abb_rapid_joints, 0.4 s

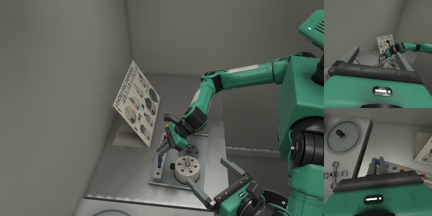R joints 69 3 -79 99 -148 78 59, 578 197 973, 59 37 -71, 54 -84 0, 11. L joints 0 36 66 137 -72 83 -15, 358 428 1217, 80 -59 -7, -60 -80 -3, 110. Torso joints 634. Base. Camera 330 859 1777, 26 -73 -63, -95 -31 -2
T_ROB_R: MoveAbsJ [68.9,2.5,-79.4,98.5,-148.1,78.4,59.3], vmax, fine, tool0;
T_ROB_R: g_MoveTo 10.6;
T_ROB_L: MoveAbsJ [-0.3,36.3,66.1,136.6,-71.7,83.3,-15.2], vmax, fine, tool0;
T_ROB_L: g_MoveTo 110.0;
Set_torso [634.2];
Set_base [0.0,0.0,0.0];

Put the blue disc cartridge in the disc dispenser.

T_ROB_R: MoveAbsJ [67.8,9.4,-79.2,115.7,-148.4,87.2,64.6], vmax, fine, tool0;
T_ROB_R: g_MoveTo 7.8;
T_ROB_L: MoveAbsJ [-0.4,36.2,66.1,136.6,-71.7,83.3,-15.3], vmax, fine, tool0;
Set_base [-0.1,0.1,0.0];
